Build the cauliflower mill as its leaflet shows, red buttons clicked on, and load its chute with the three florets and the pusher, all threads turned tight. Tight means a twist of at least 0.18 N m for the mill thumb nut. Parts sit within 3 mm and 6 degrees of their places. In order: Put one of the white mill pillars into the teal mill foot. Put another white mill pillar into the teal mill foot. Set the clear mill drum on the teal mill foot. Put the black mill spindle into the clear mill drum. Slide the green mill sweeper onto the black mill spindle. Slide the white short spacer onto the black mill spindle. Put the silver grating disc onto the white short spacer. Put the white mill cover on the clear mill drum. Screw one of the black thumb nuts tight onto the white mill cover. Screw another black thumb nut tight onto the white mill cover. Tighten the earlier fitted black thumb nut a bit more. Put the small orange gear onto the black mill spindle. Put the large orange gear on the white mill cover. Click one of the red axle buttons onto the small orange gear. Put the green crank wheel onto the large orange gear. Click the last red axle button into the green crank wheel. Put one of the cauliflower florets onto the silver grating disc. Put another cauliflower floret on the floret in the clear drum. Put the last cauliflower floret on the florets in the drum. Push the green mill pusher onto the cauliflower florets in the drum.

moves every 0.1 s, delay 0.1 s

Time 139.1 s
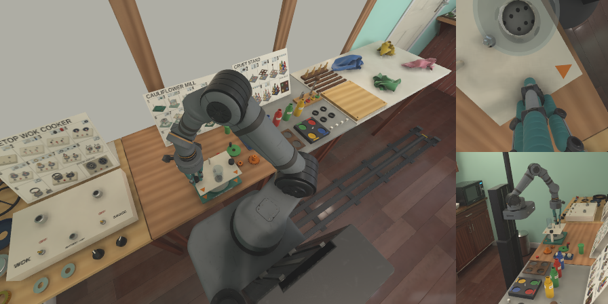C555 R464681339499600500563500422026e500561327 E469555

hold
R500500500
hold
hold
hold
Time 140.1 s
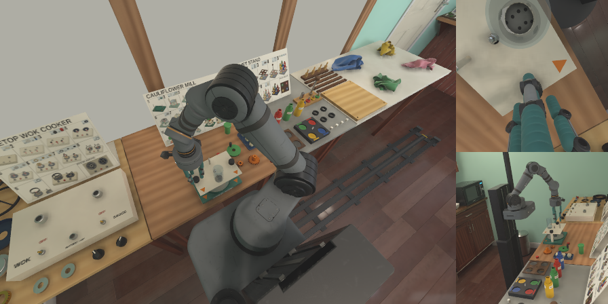C555 R465671339499600500565501424039e506556325 E469555

R521461512500479499500
R531466518500469499500
R539474522500462500500
R543482525500458499500
R545491526500456499500
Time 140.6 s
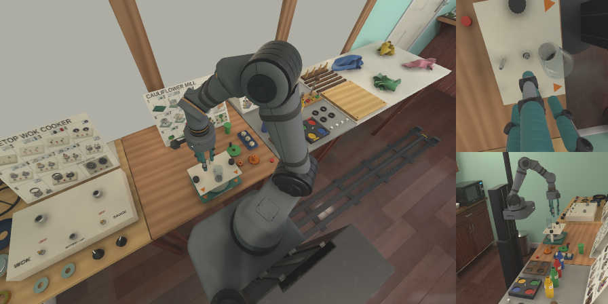C555 R482655349499600500596502471045e523546325 E469555

R544499526500455499500
R542509524500458499500
R537518521500463499500
R527527516500473499500
R517533510501482499500
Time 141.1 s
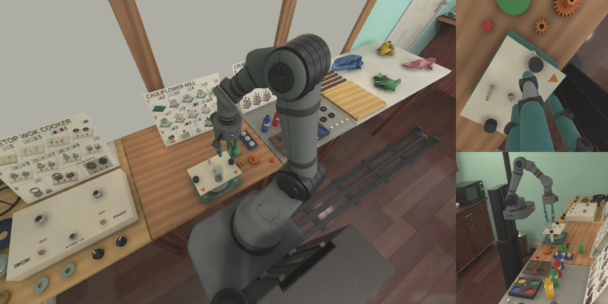C555 R502661361499600499592501540045e531547330 E469555

R508532504501491499500
R503526501
R500515500
hold
hold
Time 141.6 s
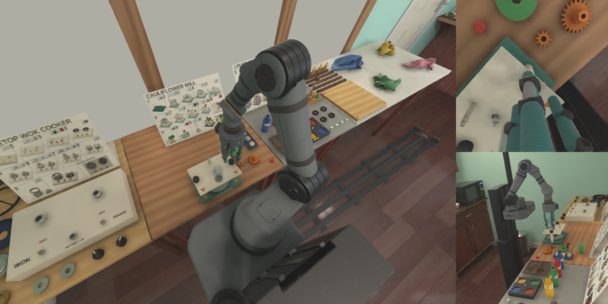C555 R504672362500600500588500547045e527551335 E469555

hold
R500508500
R501517501
R501520501
R500516500
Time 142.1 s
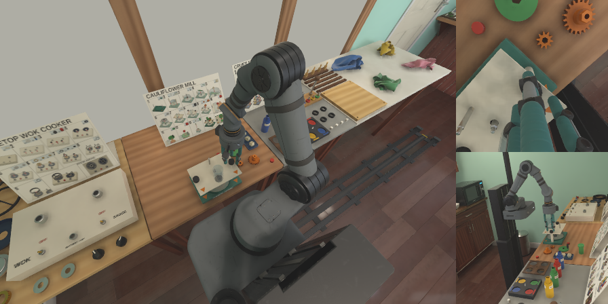C555 R504677362500600500588500547045e525553337 E469555

R500509499
hold
hold
R500500500500500500469
hold
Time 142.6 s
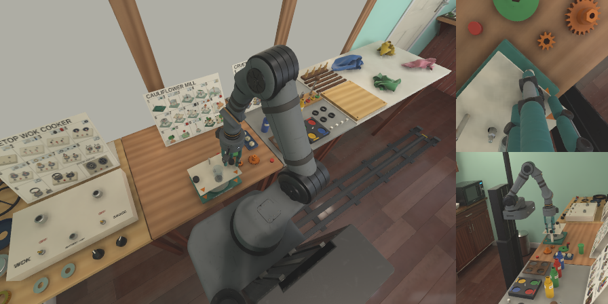C555 R504680362500600500588500547045e524555340 E469555

hold
hold
hold
hold
hold
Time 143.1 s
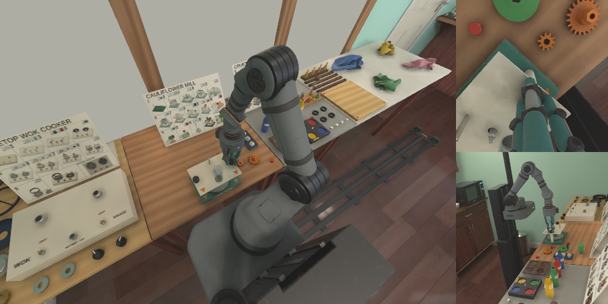C555 R504680362500600500588500547026e523555340 E469555

hold
hold
hold
R500499500500523500500
R500499500500546500500
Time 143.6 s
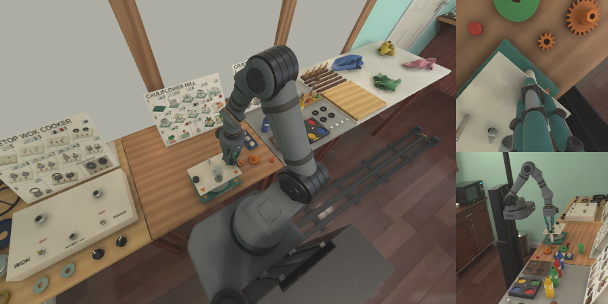C555 R504680362500600500590500544026e523555340 E469555

R500499500500556500500
R500499500500556500500e506506491
R500499500500557500500
R500499500500557500500
R500499500500557500500
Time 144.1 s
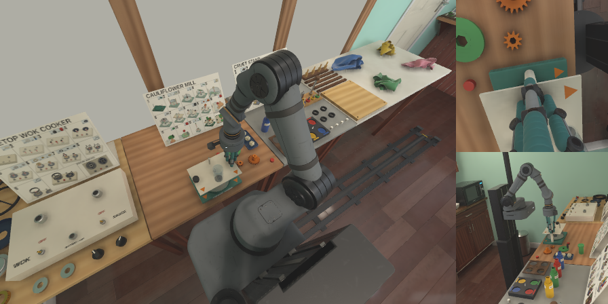C555 R504680363500600500579500439026e525557338 E469555

R500499500500553500500
R500499500500534500500
R500499500500514500500
hold
hold
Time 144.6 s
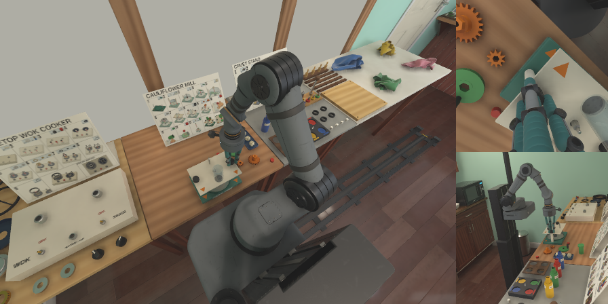C555 R504680362499600501540501408026e526557337 E469555

hold
hold
hold
hold
hold
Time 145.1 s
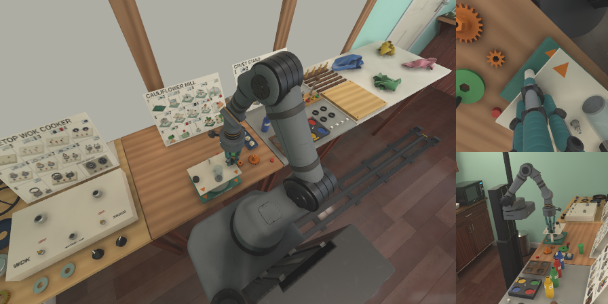C555 R504680362499600501539501408026e526557337 E469555

R500498500499514500500
R500498500499525500500
R500498500500521500500
hold
R500499500500503500500
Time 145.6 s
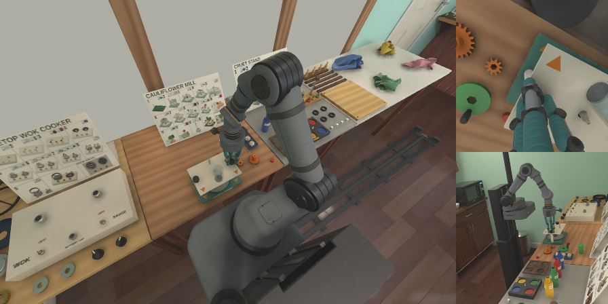C555 R504680362499600500517500401026e526557337 E469555

hold
R500499500500504500500e501502498
R500499500500517500500e503502495
R500499500500533500500
R500499500500540500500
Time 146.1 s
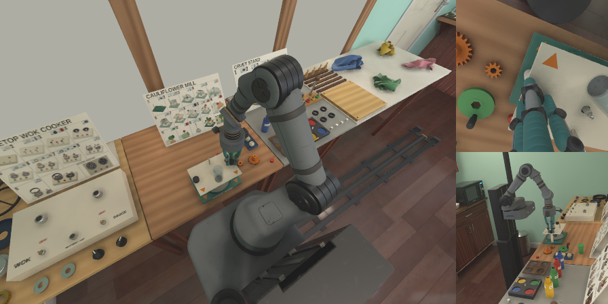C555 R504680362499600500501500400026e526558336 E469555

R500499500500539500500
R500499500501526500500
R500499500501511500500
hold
hold
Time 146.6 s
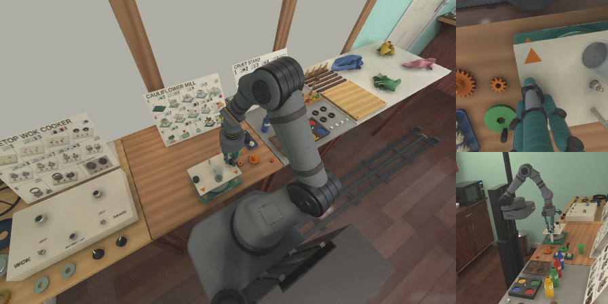C555 R504680362500600500458500409026e527559335 E469555

R500499501500514500500
R500499501500526500500
R500499500500521501500
R500499500
hold
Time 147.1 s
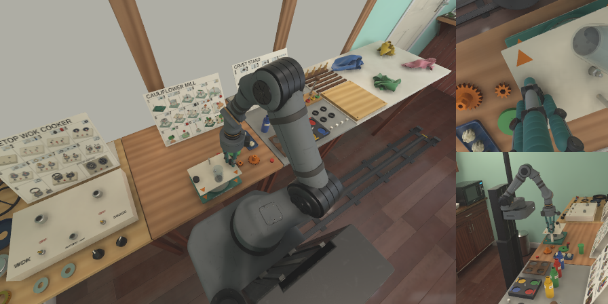C555 R504680362499600500438500422026e527559335 E469555

hold
R500499500500501500513
hold
hold
hold
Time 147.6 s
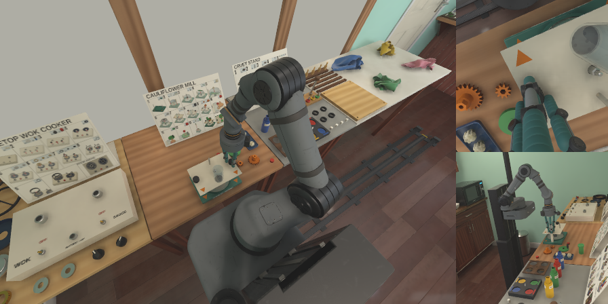C555 R504680362499600500437500422038e527559335 E469555

hold
hold
hold
hold
hold
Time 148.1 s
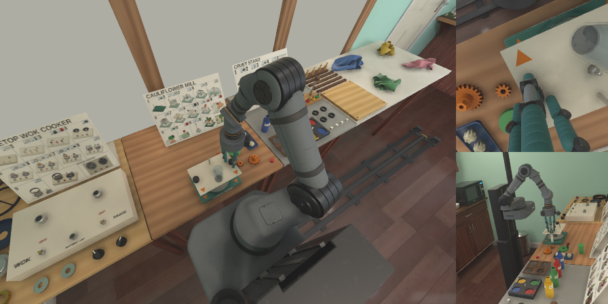C555 R504680362499600500437500422039e527559335 E469555

hold
R500501500
hold
hold
hold
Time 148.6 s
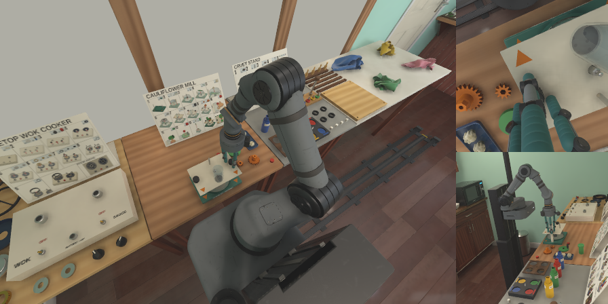C555 R504680362499600500437500422039e527559335 E469555

R500489500
R501478501500496500500
R505476505500483500500
R510481510499469499511
R514488514499459499500
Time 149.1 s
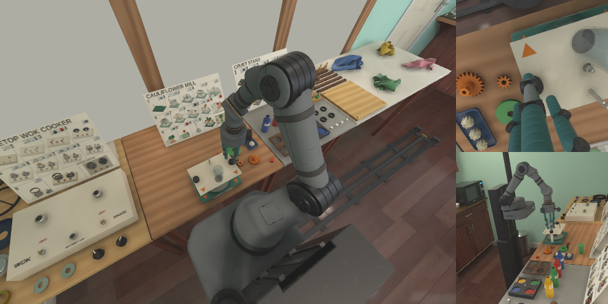C555 R506671365499600500457500410040e531554333 E469555

R515494516500454500500
R515499516500452500500
R515503515500452500500e506505508
R514511515500454500500
R514519513500458500500
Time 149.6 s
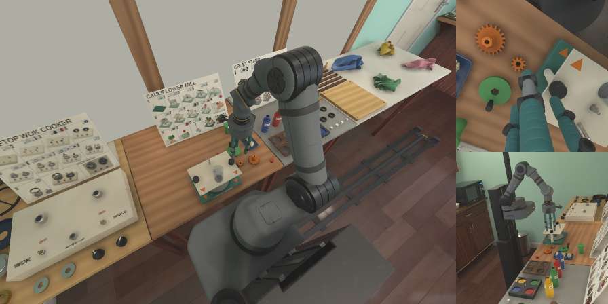C555 R513671372500600499533500406050e534554336 E469555

R509528509501471500500
R504535505501485500500
R501538501500494500500
R500539500
R500534500
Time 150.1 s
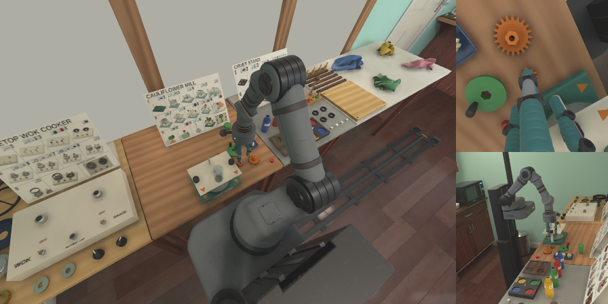C555 R517690376500600499566499425050e531566349 E469555

R501526500
R500514500
hold
hold
hold
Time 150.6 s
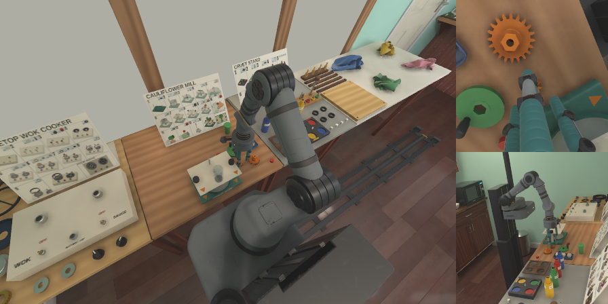C555 R517698375500600499565500424050e529571352 E469555

R500509500
R500518501
R500520501
R499517501
R500510499
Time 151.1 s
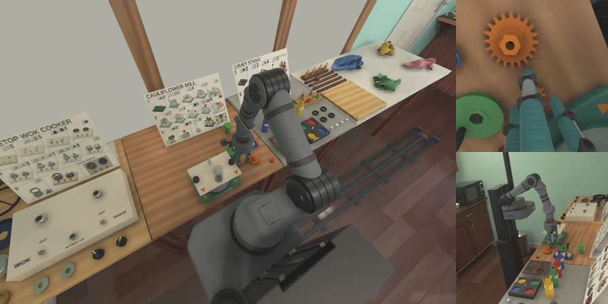C555 R517704376500600499565499424050e528576354 E469555

hold
hold
R500500500501500500486
Re501501497
hold
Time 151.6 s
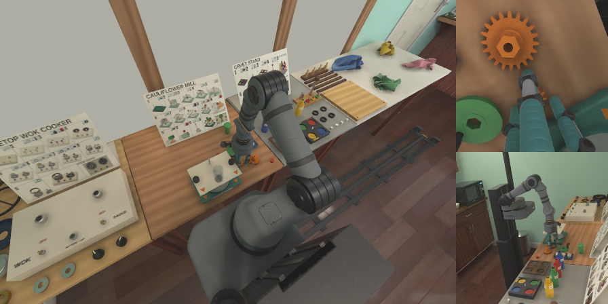C555 R517706376500600500565500424045e528577355 E469555

R500499500
hold
hold
R500500500500500500493
hold
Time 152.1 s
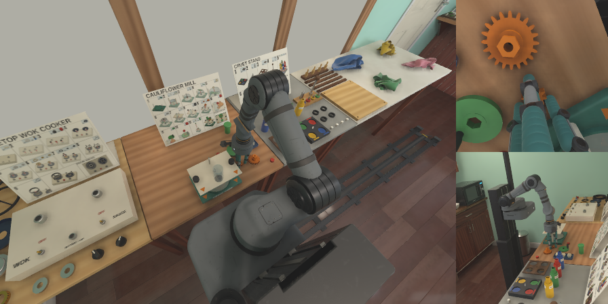C555 R517705376500600500565500424035e528577355 E469555

hold
hold
hold
R500500500500500500497
hold
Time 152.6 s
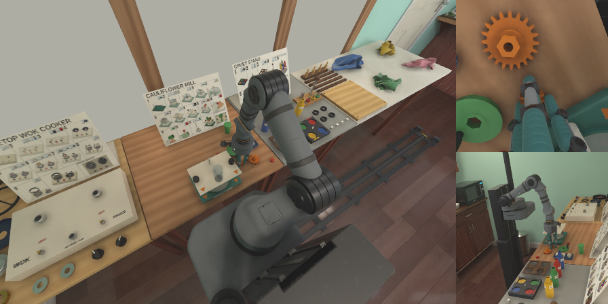C555 R517705376500600500565500424032e528577355 E469555

hold
R500500500500500500513
hold
hold
hold
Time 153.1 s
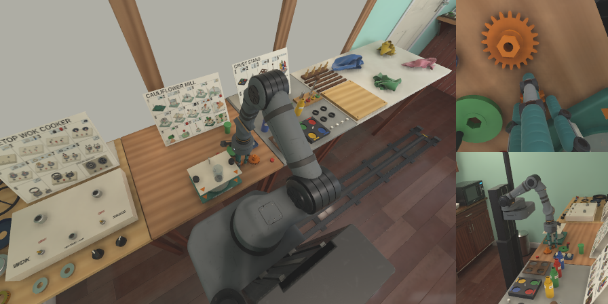C555 R517705376500600500565500424046e528577355 E469555

hold
hold
R500500500500493500500
R499500501500481500500
R498500502500473500500
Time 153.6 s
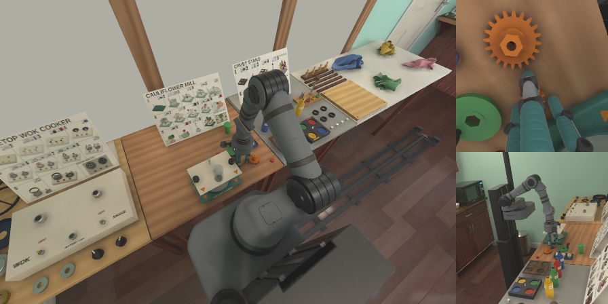C555 R517705376500600500575500433046e528577355 E469555

R498500502499471500500
R500500501499477500490
R500500500500489500500
hold
R500500500500500500500
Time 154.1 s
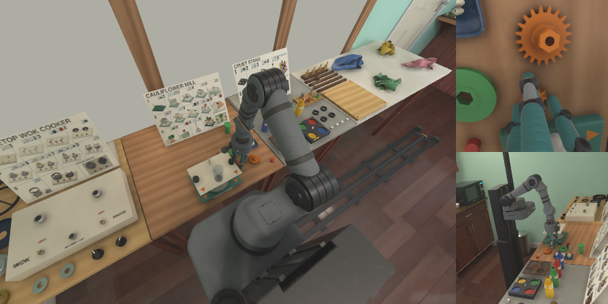C555 R516705376500600500592500460036e527576356 E469555

hold
hold
R500500500500500500493
hold
hold
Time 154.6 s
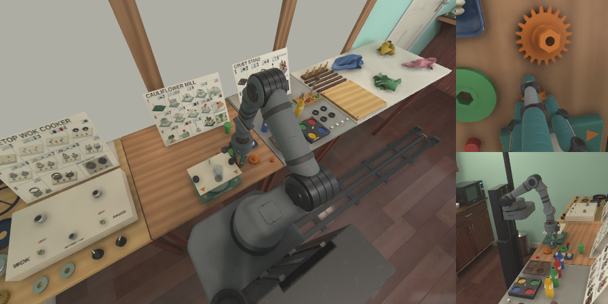C555 R516705376500600500592500460033e527576356 E469555

hold
hold
hold
R500487500
R500472500
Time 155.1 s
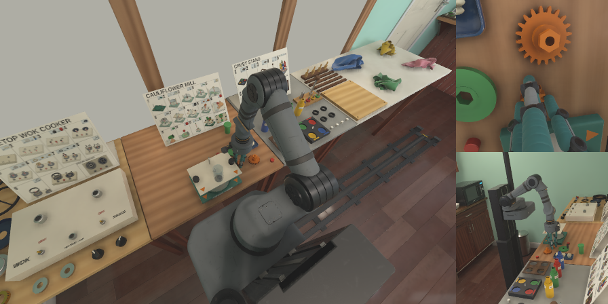C555 R516703376500600500592500460033e527575355 E469555

R500458500
R500451499500501500500
R496448496499503500500
R491449492499506500500
R484452487499510499500
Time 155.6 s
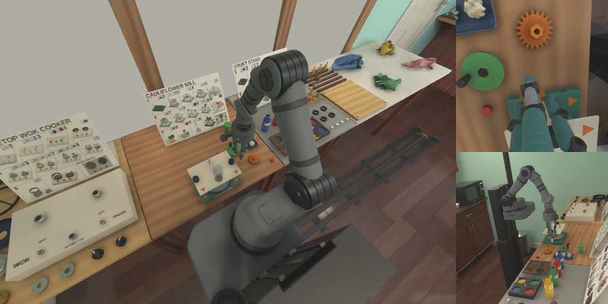C555 R514677375499600501590501456033e532557343 E469555

R477456482499514499500
R473463479499517499500
R471470477499518500500
R470476477499518500500
R470480477499518500500
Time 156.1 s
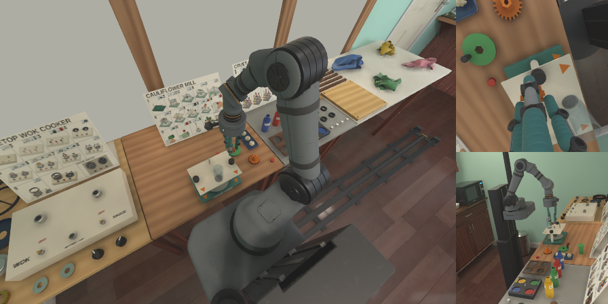C555 R502659365499600501575501434033e532548331 E469555

R470485477499518500500
R471489477499518500500
R473496479499518500500
R476503481499516500500
R483514487499510500500
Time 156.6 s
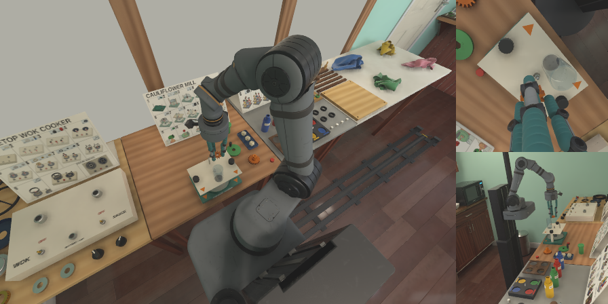C555 R486654352500600500547500412033e525546326 E469555

R491522494500505501500
R498527498
R501525500
R501515500
R500505500
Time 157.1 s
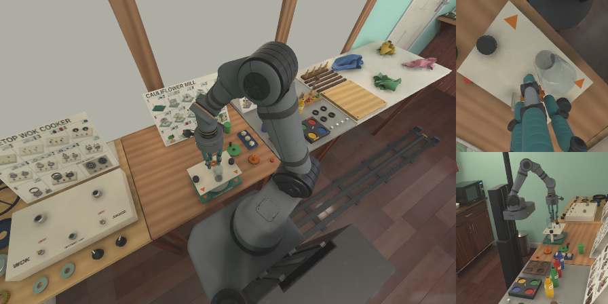C555 R484665350500600500543500410033e519549328 E469555

hold
hold
R500511500e492500505
R500521499500501500500
R500524499500502500500
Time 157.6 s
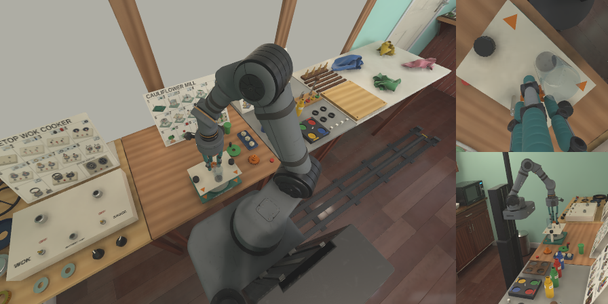C555 R484672350500600500542500409033e515552331 E469555

R501521499
R501514500
R500510500
R500510500
R500511500
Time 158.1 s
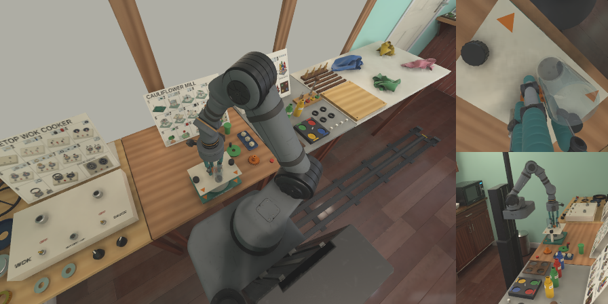C555 R484680350500600500541500409033e511556333 E469555

R500507500
hold
hold
R499501500500500500510
R499501500500500500506
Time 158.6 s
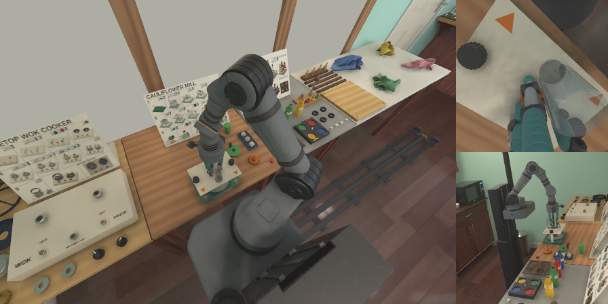C555 R484682350499600500541500409033e510557334 E469555

hold
R500500500
hold
hold
R500485500
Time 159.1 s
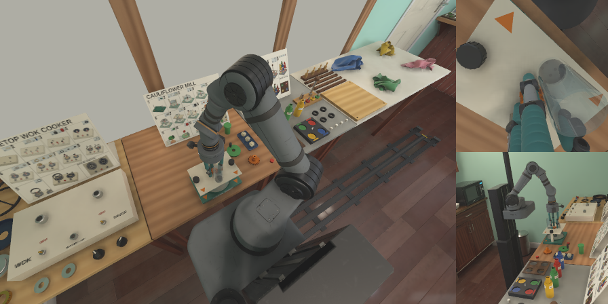C555 R484682350499600500541500409039e510557334 E469555

R500470500
R500456500
R501451500
R501456501
R505467503
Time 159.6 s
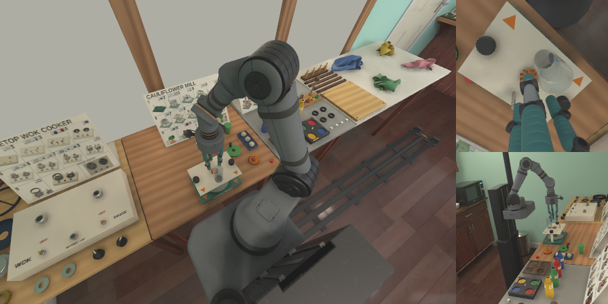C555 R484662350499600500541501409039e520549328 E469555

R516480510
R528491517499500499509
R539502523
R545510526
R546516527
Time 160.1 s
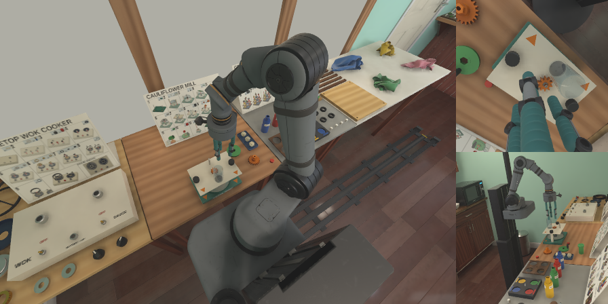C555 R500657360499600499541500409048e532545328 E469555

R545519527
R544522527
R544525526e516515519
R542529525
R540532523
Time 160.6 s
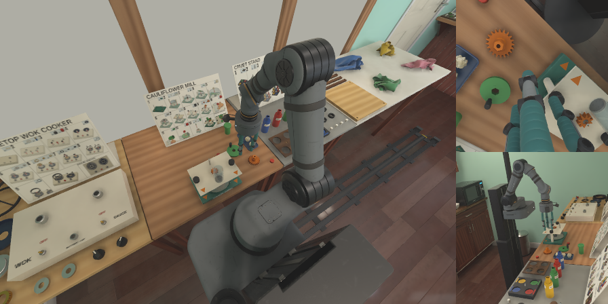C555 R521668373499600499541499409048e538550336 E469555

R534537522
R527540519
R516537511
R507530505
R501517501
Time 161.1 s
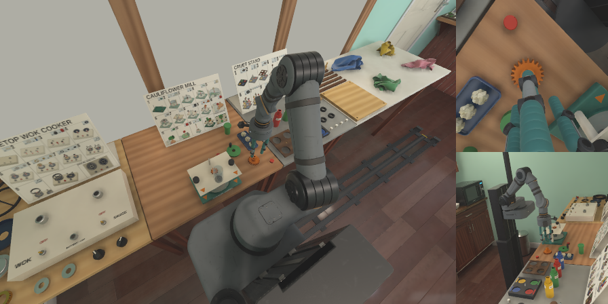C555 R536689381500600499541499409048e543565353 E469555

hold
hold
hold
R500508500
R500517501
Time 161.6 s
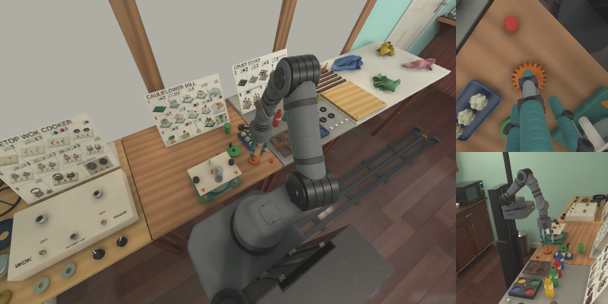C555 R536692382500600500541500409048e543566354 E469555

R500523501
R500524500
R500521500
R500515500
R500508500
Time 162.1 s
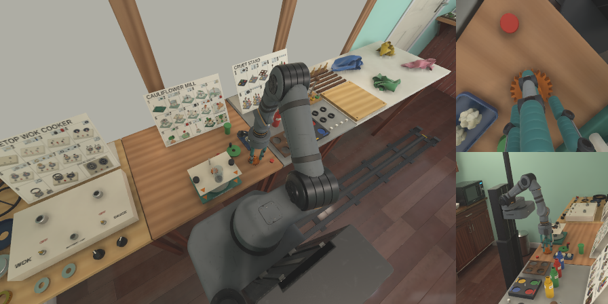C555 R536702382500600499541500409048e542574359 E469555

hold
hold
R500500500500500500466
hold
hold
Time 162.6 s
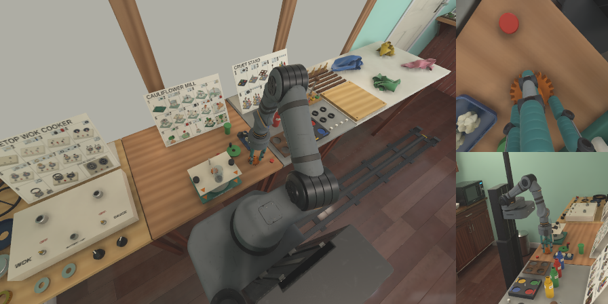C555 R536704382500600500541500409046e541575360 E469555

hold
hold
hold
hold
hold
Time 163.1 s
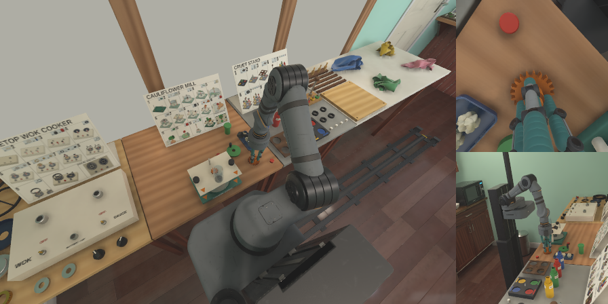C555 R536704382500600500541500409026e541575360 E469555

hold
hold
R499487500500499500500
R497474499500497500500
R490463496500492500500
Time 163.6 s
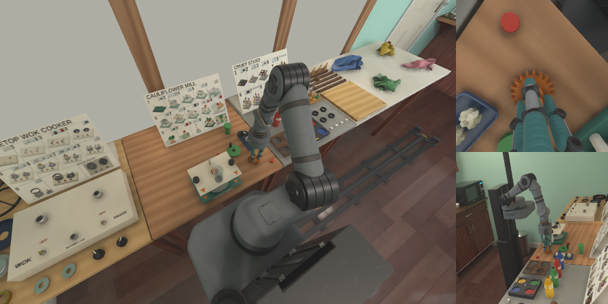C555 R535698382500600500543500410026e542571357 E469555

R483458493500486500500
R476458491500480500500
R471460489499475500500e489475474
R467463488499472500500e488480475
R465465488499470500500
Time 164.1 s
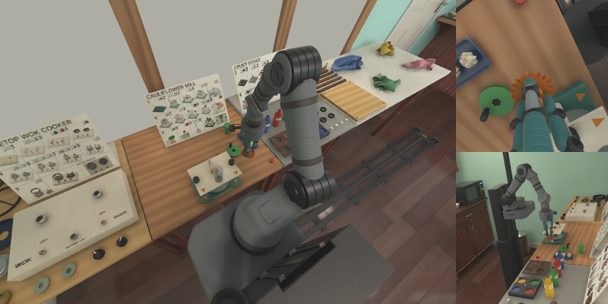C555 R524678377500600501570501428026e538558346 E469555

R463467487499469500500
R461469486499467500500
R459471486499466500500
R458473486499465500500
R457476485499464500500
